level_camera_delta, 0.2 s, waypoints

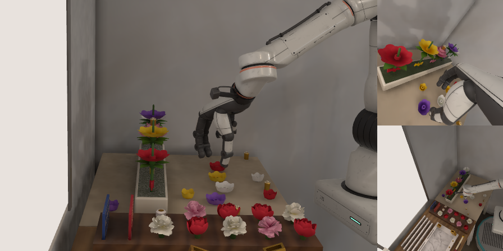R 90 414 1340, 2 100 2, -53 -1 85, 69, tips 22 22 176, 34 111 178, 9 113 178, -14 57 93, -31 56 83. Base. Camera 553, 1 24 97, 100 -5 0

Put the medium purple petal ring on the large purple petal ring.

R509546494498506502501t500499500i500501500m500498500r500500502l500500502 B500500500
